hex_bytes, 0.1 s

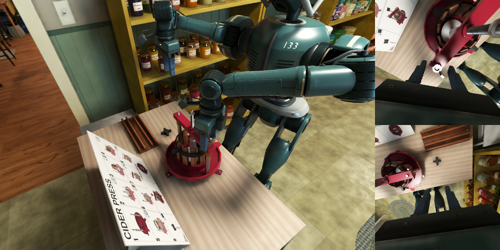R -84 345 727, 1 100 1, -53 0 85, 37. L 53 461 441, -1 100 0, 54 1 84, 54. Base. Camera 1438, -2 66 75, 100 4 0

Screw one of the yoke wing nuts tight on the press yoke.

800800800800800800AA98008008008028007F4E04800800800
